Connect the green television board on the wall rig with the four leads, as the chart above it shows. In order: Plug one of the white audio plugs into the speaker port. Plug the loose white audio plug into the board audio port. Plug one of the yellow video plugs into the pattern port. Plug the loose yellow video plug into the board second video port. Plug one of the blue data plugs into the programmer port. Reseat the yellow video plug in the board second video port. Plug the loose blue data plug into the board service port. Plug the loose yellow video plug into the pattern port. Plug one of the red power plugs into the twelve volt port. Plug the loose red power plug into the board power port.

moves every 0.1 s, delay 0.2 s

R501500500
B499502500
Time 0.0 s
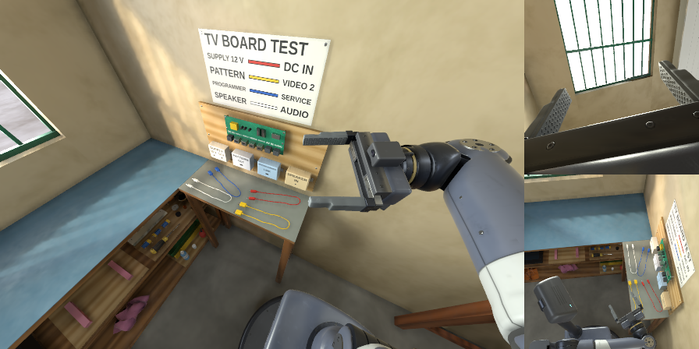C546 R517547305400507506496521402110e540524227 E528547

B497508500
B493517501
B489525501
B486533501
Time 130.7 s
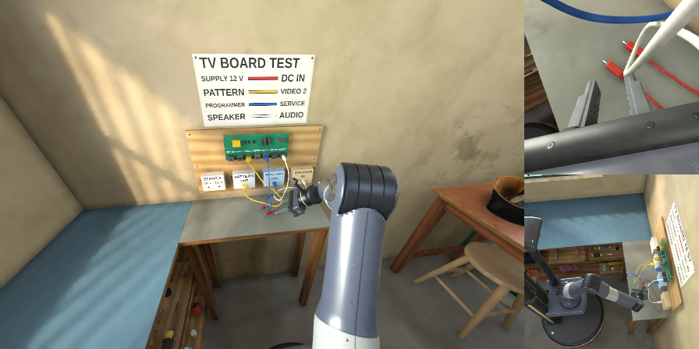C531 R514632395425563520517489598031e544545317 E492532

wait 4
R501499499
hold
R500499499
hold
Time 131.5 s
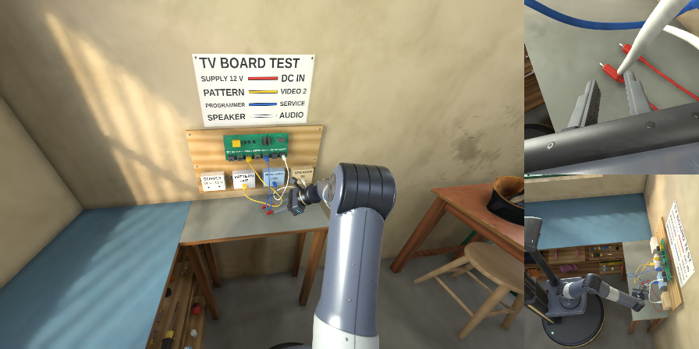C531 R514632396425563520517488598031e544545317 E492532

R500499499
R500499499500499500507
R497501500500499501500
R493503502
R490506503500499501500
R488508504
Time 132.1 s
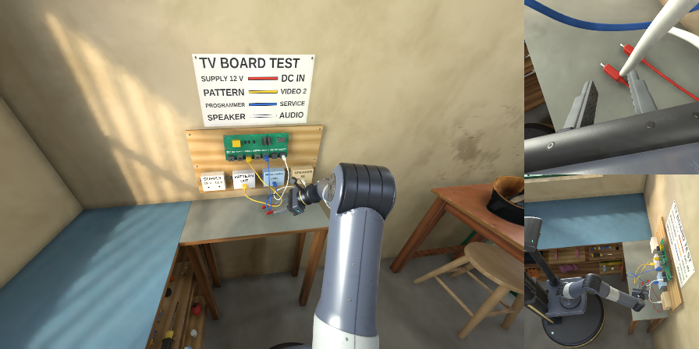C531 R513633396424562520516489598038e544545318 E492532

R488509503
R490509502
R493507501
R496504501
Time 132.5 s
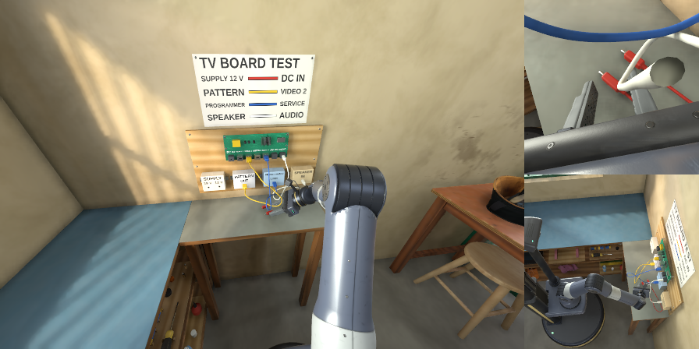C531 R508636398424562519515489598038e542547321 E492532

R498501500
hold
hold
R500499499500500500461
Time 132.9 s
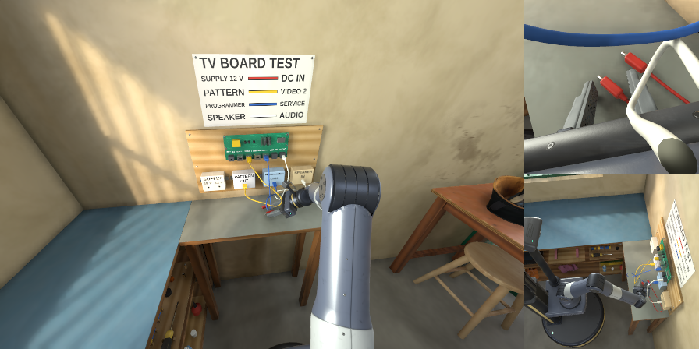C531 R506638398424562519515489598038e541548322 E492532

hold
hold
hold
hold
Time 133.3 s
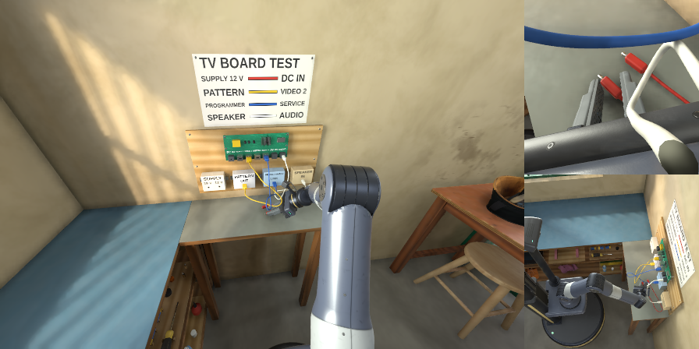C531 R506638398424562519515489598014e541548321 E492532

hold
hold
hold
R503499496
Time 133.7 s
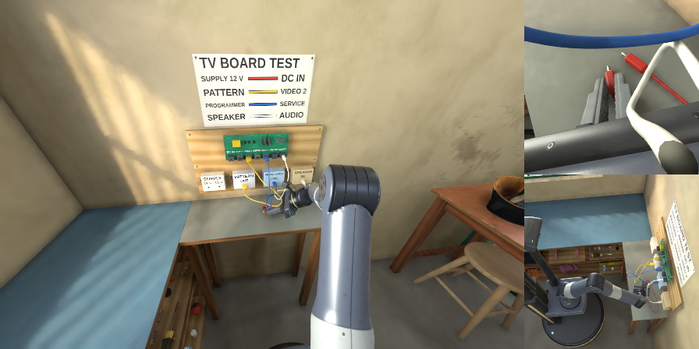C531 R506638398424562519515489598011e541548321 E492532

R505497491500501500500
R509495484500503500500
R511494477500506500500
R511495468500509501500
R508496463499512501500
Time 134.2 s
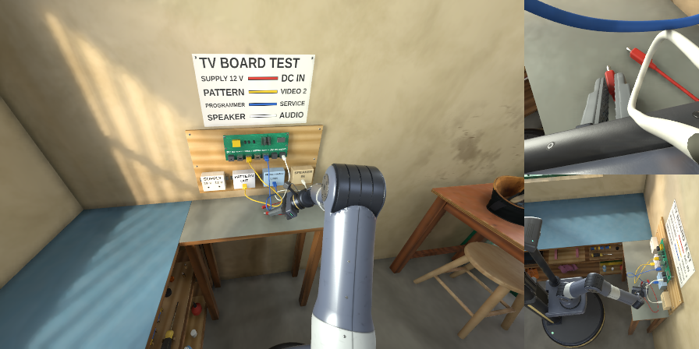C531 R509637393425562521518489598011e542544316 E492532

R500497463498514501500
R489499466498515500500
R476499473498514499500
R465499478498514499500
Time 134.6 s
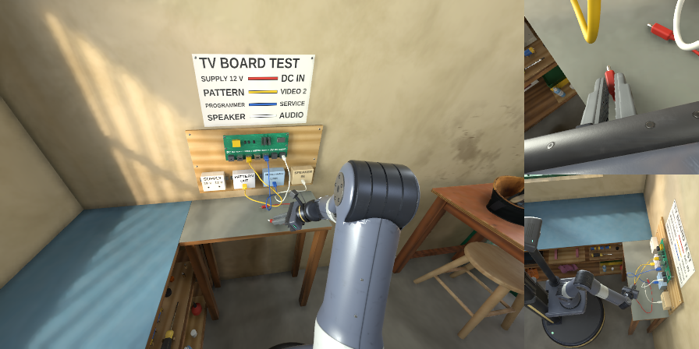C531 R510635378429561534537491592011e540535301 E492532

R459498484497513499500
R457496488497512498500
R458494492496511497500
R461493495495510497500
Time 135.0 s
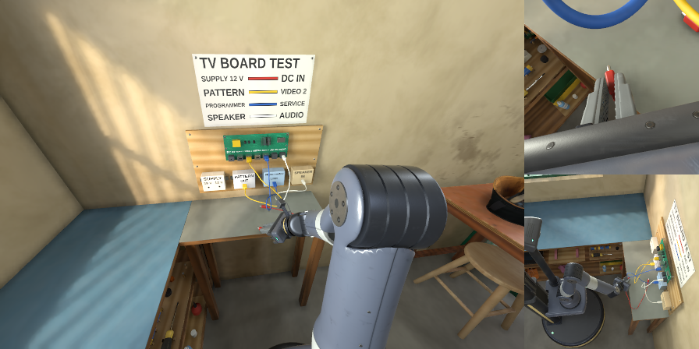C531 R495635370439565546555493583011e531530288 E492532

R466493498496509497500
R471493499496508498500
R477493500496506498500
R480494500497505498500
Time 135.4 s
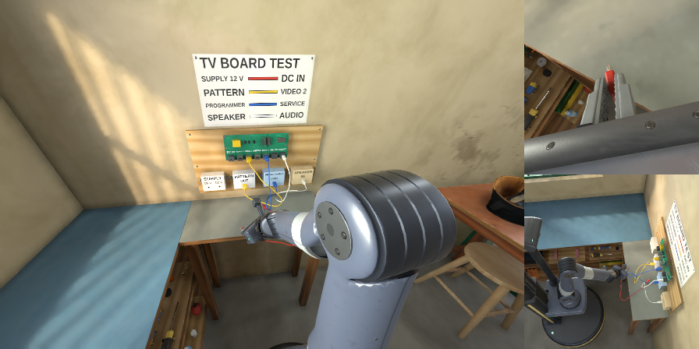C531 R479632368450571550567494574011e527529283 E492532

R483495501498505499500
R484495501498505500500
R485494503499506500500
R484493505500506501500
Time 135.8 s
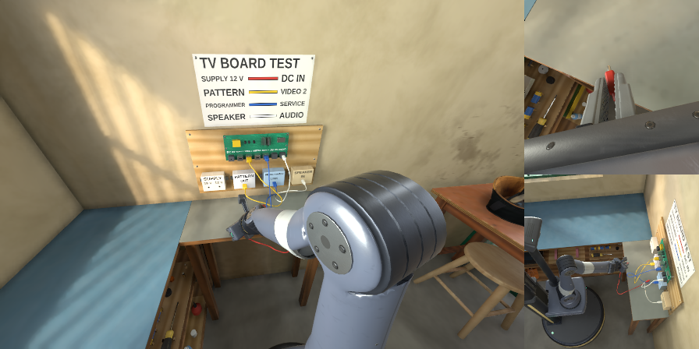C531 R470630368456574551572495569011e524529282 E492532

R484493506500506501500
R484492506501507501500
R484493506501507501500
R482492507500507502500
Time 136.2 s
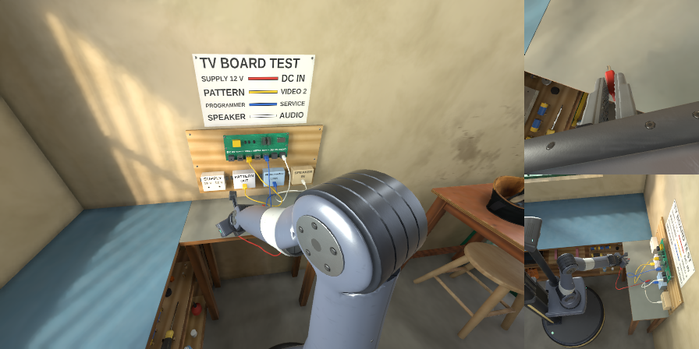C531 R463628371460574554578496562011e521530283 E492532

R480491509500509502500
R477489510501510502500
R473488513502512502500
R471486517502514503500
